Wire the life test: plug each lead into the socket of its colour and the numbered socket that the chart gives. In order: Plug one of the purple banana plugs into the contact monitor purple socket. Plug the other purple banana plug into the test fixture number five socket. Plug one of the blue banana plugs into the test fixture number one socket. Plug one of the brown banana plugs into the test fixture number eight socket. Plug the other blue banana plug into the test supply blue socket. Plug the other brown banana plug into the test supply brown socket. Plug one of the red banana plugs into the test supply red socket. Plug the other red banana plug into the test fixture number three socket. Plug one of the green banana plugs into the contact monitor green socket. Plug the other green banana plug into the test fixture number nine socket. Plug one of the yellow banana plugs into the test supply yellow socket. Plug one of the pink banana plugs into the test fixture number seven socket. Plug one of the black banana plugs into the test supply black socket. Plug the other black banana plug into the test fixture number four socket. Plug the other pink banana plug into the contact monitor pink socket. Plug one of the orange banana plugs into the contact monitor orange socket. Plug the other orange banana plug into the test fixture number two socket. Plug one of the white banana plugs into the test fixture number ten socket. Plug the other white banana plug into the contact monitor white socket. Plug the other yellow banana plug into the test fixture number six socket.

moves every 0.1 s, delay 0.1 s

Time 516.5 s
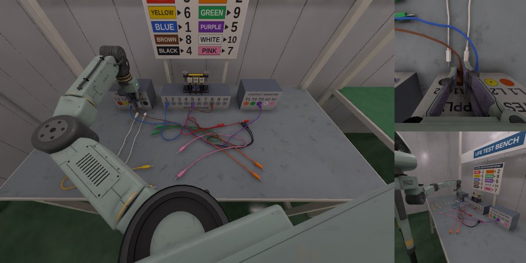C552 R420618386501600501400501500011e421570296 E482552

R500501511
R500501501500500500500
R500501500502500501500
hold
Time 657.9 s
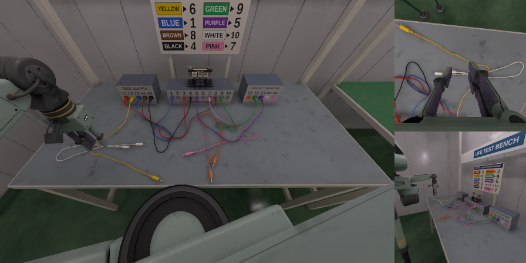C552 R414598311500600500400500490036e413552222 E482552

B497487500
B496482500
B494477500
B493472501
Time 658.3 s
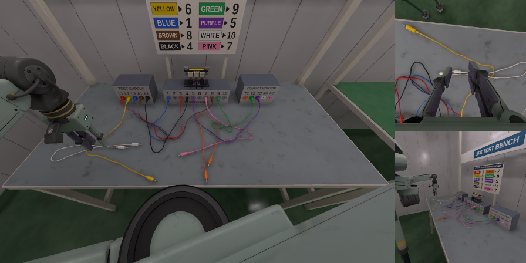C552 R414598311500600500400500490036e412552222 E482552

B492468501
B492465500
B491462500
B491460500
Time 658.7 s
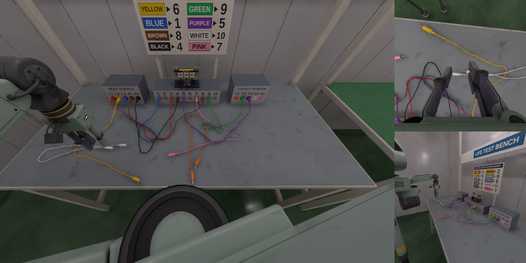C552 R414598311500600500400500490036e413552222 E482552

B490458501
B490457501
B490457500
B490457500
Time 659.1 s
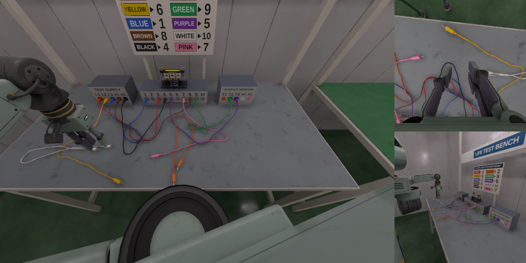C552 R414598311500600500400500490036e411552222 E482552

B490458500
B490460501
B491462501
B492465500
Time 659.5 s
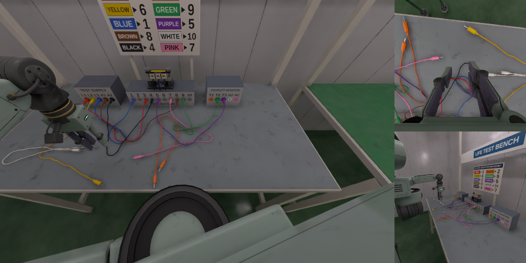C552 R414598311500600500400500490036e411552222 E482552

B493469500
B493473500
B494477500
B496482500
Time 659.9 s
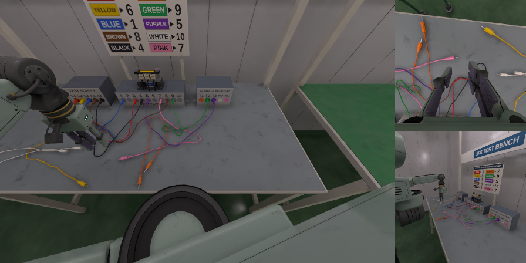C552 R414598311500600500400500490036e412552222 E482552

B497487500
B498492500
hold
hold
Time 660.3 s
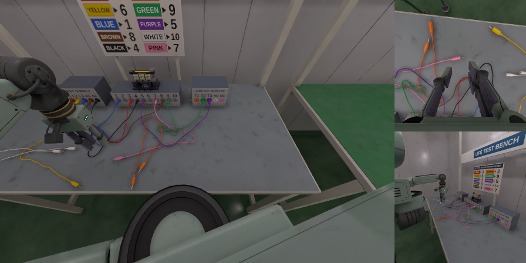C552 R414598311500600500400500490036e413552222 E482552

hold
hold
hold
R501502500500493500500
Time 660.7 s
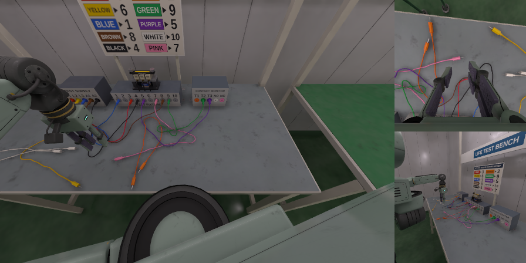C552 R414598311500600500400500490036e413552222 E482552

R502506501500484500500
R503511501500471500500e503492499
R505515502500459500500e504489499
R506517502500451500500e504489500
